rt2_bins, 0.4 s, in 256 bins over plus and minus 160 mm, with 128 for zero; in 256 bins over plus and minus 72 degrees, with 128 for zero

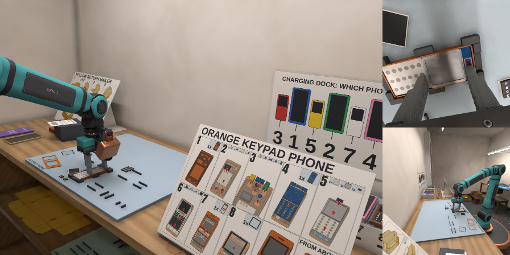R 499 82 35, 4 -3 -100, 100 -6 4, 50. Base. Camera -113 -776 496, 77 57 -28, 61 -79 5

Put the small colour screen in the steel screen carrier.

0 128 128 135 128 128 128 138 128 128 128
